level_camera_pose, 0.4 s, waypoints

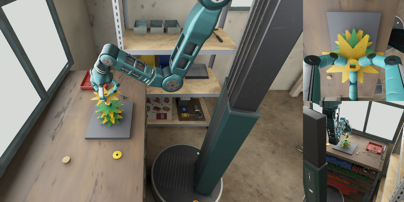R -216 536 621, 0 100 0, 88 0 -48, 28, tips 0 -24 135, 19 11 135, -19 11 135. Base. Camera 1518, 0 67 74, 100 0 0
R446634405500600500588500452028t500500500i500500500m500500500 B500500500

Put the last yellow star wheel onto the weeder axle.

R447639405500600500588500453014t500513491i482489485m519489485
